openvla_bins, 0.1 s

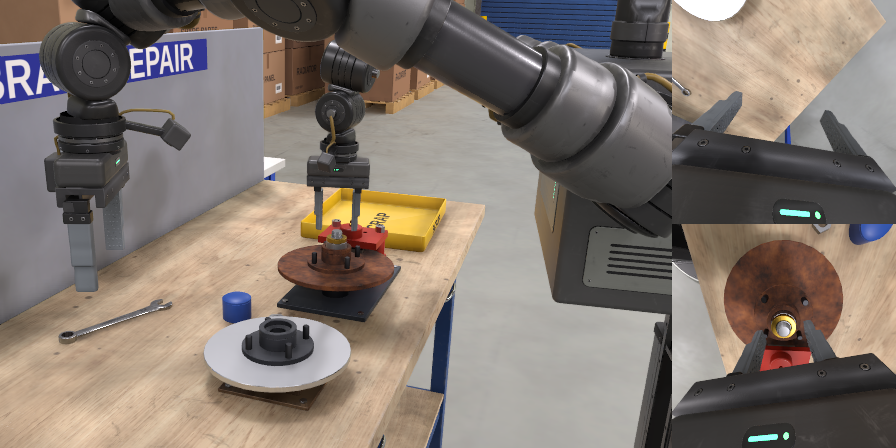R 1 -2 1280, -3 95 31, -100 -4 2, 54. L -253 37 748, -3 95 31, 7 31 -95, 110. Base. Camera 544, 3 -95 -31

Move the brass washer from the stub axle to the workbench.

128 133 130 128 128 128 125 128 128 128 128 128 128 255 128 128 128
